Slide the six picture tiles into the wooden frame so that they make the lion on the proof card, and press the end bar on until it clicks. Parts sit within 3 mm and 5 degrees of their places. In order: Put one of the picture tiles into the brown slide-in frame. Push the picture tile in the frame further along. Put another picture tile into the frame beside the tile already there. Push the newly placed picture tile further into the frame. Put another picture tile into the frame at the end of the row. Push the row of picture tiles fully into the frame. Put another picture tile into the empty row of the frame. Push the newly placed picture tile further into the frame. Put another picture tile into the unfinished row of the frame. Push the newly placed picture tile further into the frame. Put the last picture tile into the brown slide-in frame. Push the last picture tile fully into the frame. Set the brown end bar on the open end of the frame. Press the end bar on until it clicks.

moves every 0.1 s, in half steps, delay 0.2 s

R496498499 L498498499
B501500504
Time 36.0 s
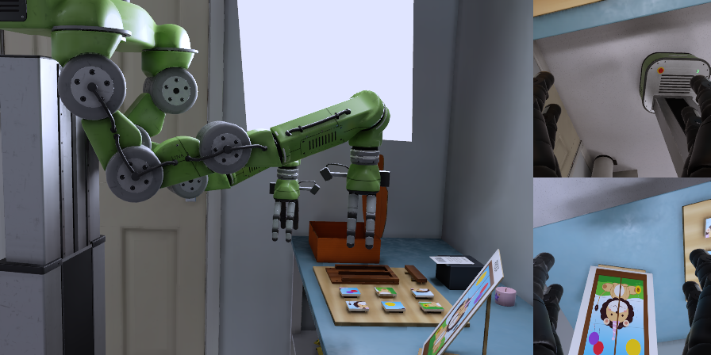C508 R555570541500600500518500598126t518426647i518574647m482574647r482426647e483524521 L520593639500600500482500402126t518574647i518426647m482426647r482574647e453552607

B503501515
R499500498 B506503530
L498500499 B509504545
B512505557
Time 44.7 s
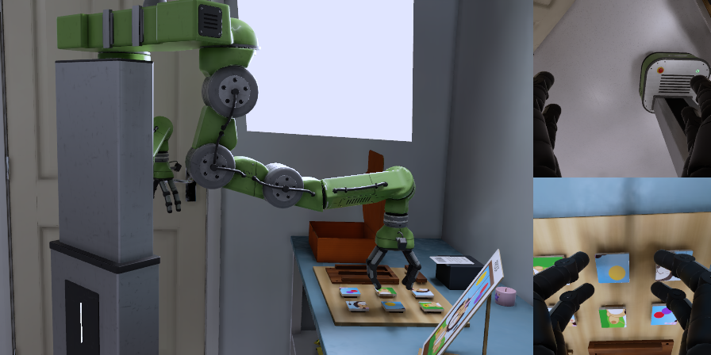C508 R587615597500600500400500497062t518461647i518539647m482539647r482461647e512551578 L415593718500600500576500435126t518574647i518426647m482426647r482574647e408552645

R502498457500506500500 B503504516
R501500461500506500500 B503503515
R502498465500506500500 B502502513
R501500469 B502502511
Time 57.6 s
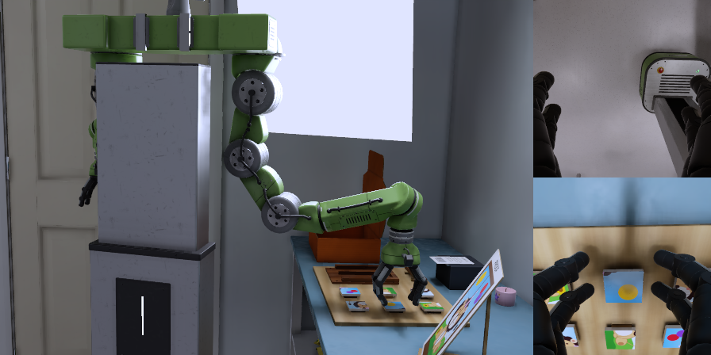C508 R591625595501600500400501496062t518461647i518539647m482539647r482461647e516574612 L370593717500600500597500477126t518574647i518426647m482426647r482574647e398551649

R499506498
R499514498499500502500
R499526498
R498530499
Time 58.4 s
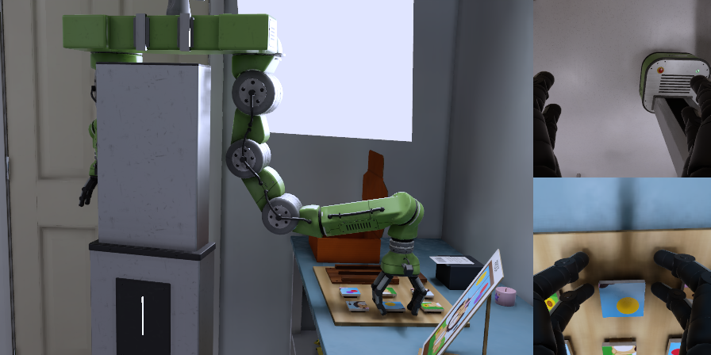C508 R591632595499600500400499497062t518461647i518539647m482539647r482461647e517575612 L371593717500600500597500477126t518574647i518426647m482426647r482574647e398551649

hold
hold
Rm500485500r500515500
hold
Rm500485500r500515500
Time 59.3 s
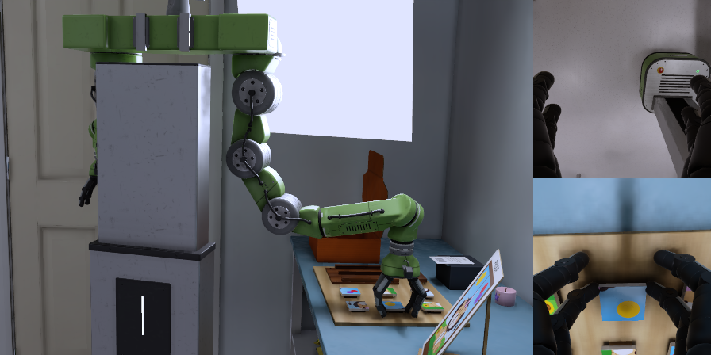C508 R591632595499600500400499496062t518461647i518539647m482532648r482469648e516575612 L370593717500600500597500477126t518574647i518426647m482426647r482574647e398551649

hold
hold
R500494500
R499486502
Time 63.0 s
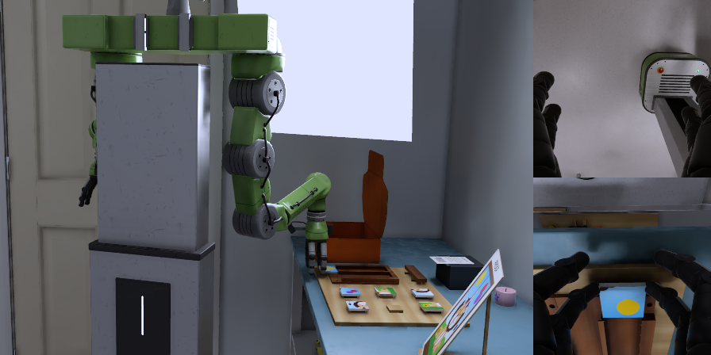C508 R547631679503600500495500600062t518461647i518539647m482531649r482469649e500581618 L370593717500600500597500477126t518574647i518426647m482426647r482574647e398551649

hold
hold
hold
Rm500492499r500509499
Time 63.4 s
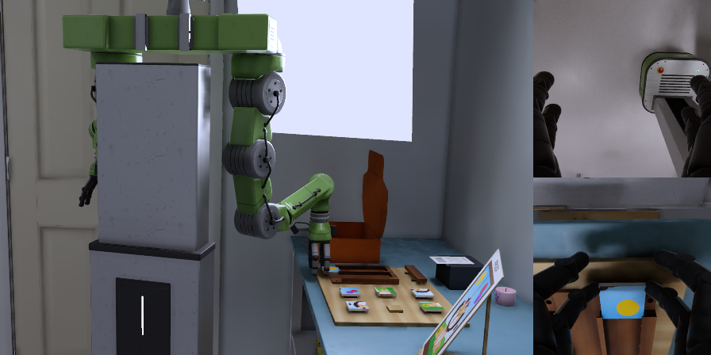C508 R549631679503600500495500600062t518461647i518539647m482531649r482468649e500581619 L370593717500600500597500477126t518574647i518426647m482426647r482574647e398551649

R501500498499500502500m500499500r500501500
Rt500499500i500501500m500501500r500499500
R501498498t500498500i500502500m500502500r500498500
R494496498t500497500i500503500m500502500r500498500
R488496499499500502500t500496500i500504500m500503499r500497499
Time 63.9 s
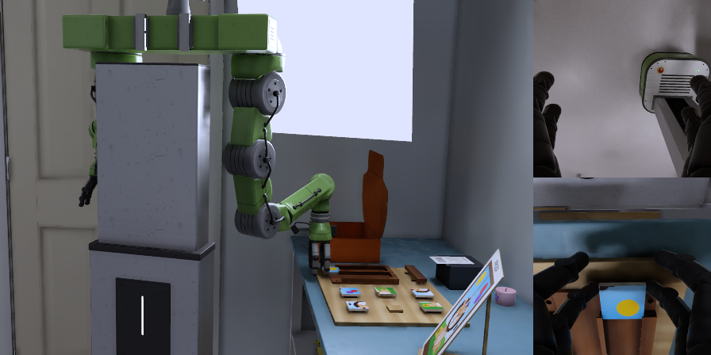C508 R549631679502600500495500600063t518460647i518539647m482533649r482467650e500581619 L370593717500600500597500477126t518574647i518426647m482426647r482574647e398551649

R482494497501502502500t500498500i500502500
R478494496501504502500t500501500i500499500m500504499r500497499
R481494486499508502500t500503500i500497500m500506499r500494498
R487496473499514502500t500504500m500504499r500496498
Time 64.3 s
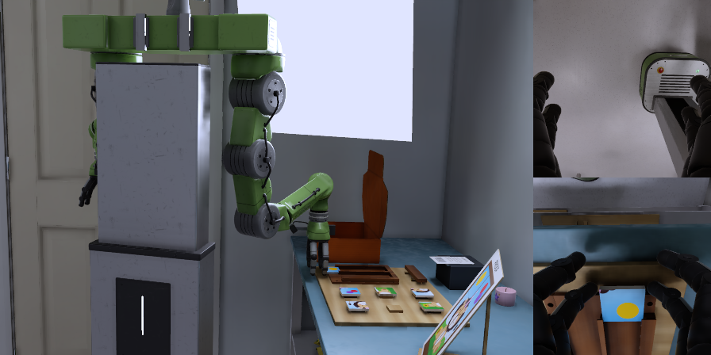C508 R546631678501600500496500600069t518457647i518542647m482536648r482464649e499581618 L370593717500600500597500477126t518574647i518426647m482426647r482574647e398551649

R492498462500520500500m500502499r500498499
R495500459500522500500t500501500m500500499
R501500467500516500500r500501500
R509500482500510500500m500499500
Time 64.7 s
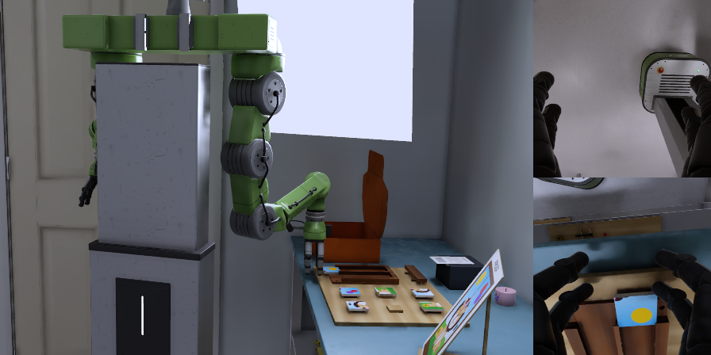C508 R543630673500600500507500600063t518461647i518540647m482540647r482460647e496581613 L370593717500600500597500477126t518574647i518426647m482426647r482574647e398551649

R523500492
R534500499
R539498501
R542498499
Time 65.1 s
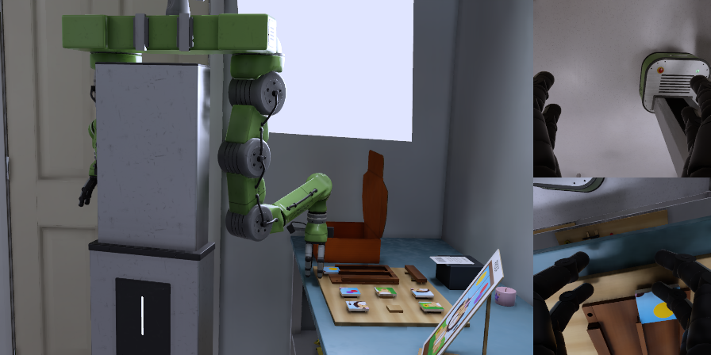C508 R546630670500600500514500599063t518461647i518540647m482539647r482461647e496581614 L370593717500600500597500477126t518574647i518426647m482426647r482574647e398551649

R538500498
R530500498
R517498499
hold
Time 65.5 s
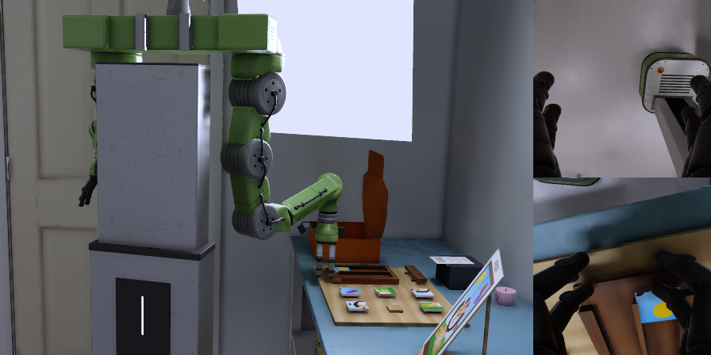C508 R554630670500600500514500599063t518461647i518540647m482539647r482461647e500581618 L370593717500600500597500477126t518574647i518426647m482426647r482574647e398551649

hold
hold
R498494499
R496488499
R497480497
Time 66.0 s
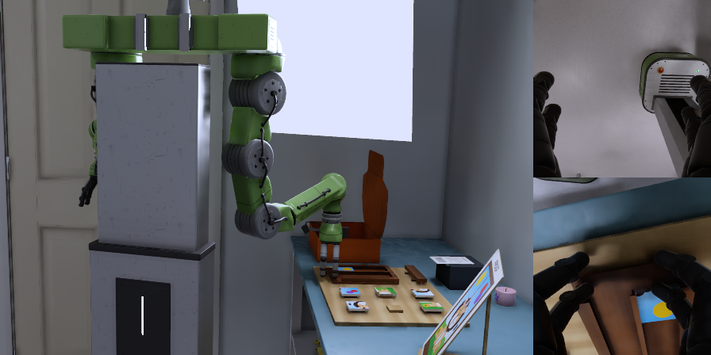C508 R556630670500600500514500599063t518461647i518540647m482539647r482461647e500581619 L370593717500600500597500477126t518574647i518426647m482426647r482574647e398551649

R499476496500494500500
R511478491500480500500
R523486484500464500500
R545494473500442500500
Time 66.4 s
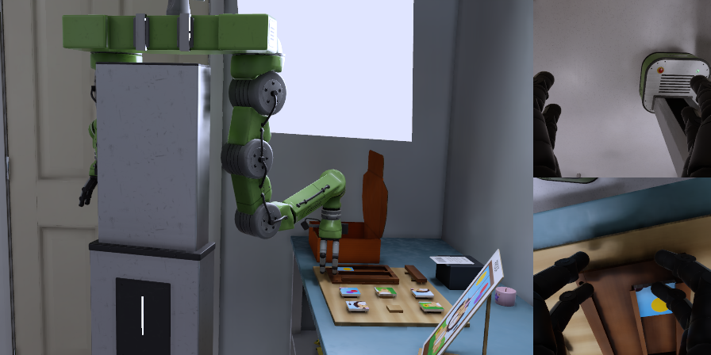C508 R556626670500600500511500599063t518461647i518539647m482539647r482461647e501580619 L370593717500600500597500477126t518574647i518426647m482426647r482574647e398551649

R560498465500422500500
R572498460500406500500
R575498457500398500500
R577498455501394498500
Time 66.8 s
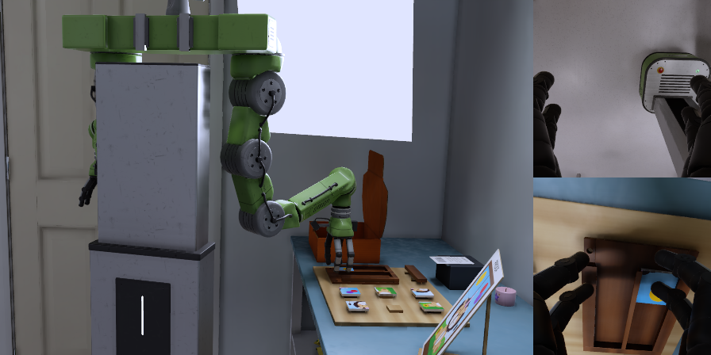C508 R566625664500600500466500594063t518461647i518539647m482539647r482461647e505579621 L370593717500600500597500477126t518574647i518426647m482426647r482574647e398551649

R579498456501394498500
R577498457499396498500
R577498457499396498500
R577500455499394498500
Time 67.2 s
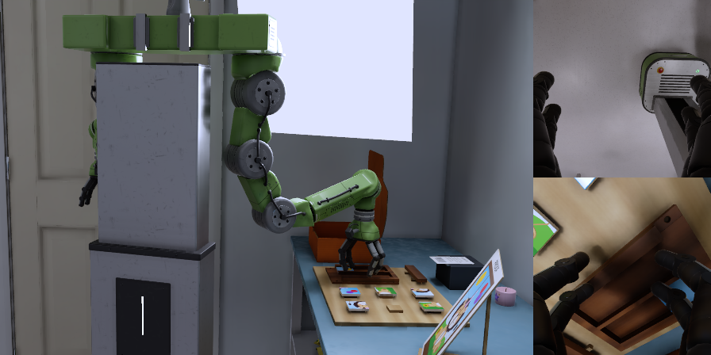C508 R582625656499600501411499546063t518461647i518539647m482539647r482461647e515576624 L370593717500600500597500477126t518574647i518426647m482426647r482574647e398551649

R577498455501394498500
R577498455501394498500
R579496458501394498500
R577498457501396498500
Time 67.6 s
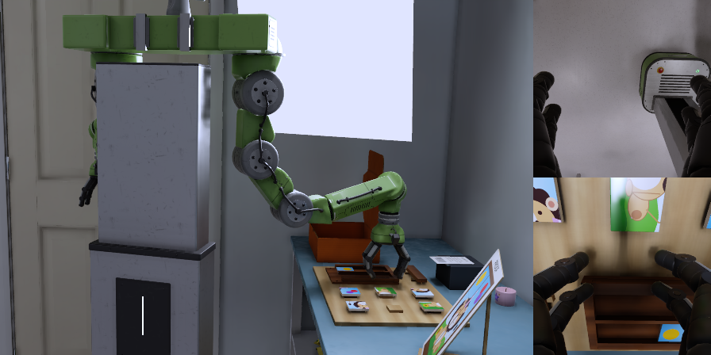C508 R598625647499600500404499473063t518461647i518539647m482539647r482461647e527572625 L370593717500600500597500477126t518574647i518426647m482426647r482574647e398551649

R575498457501396496500
R573498456501398496500
R570496460501404498500
R557496468501422498500
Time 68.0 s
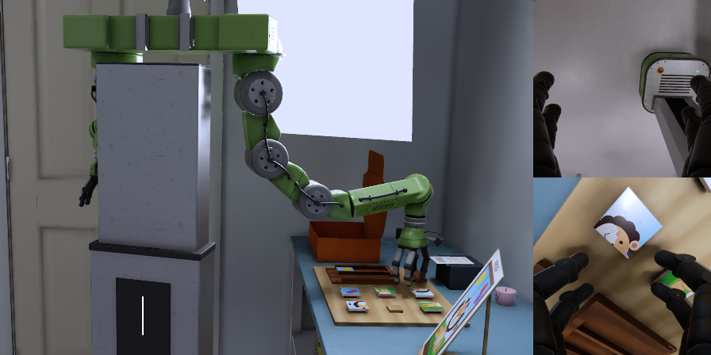C508 R614625638499600500448500415063t518461647i518539647m482539647r482461647e541565624 L371593717500600500597500477126t518574647i518426647m482426647r482574647e398551649

R542498477501440498500
R525498486499464498500
R510496493501482498500
hold
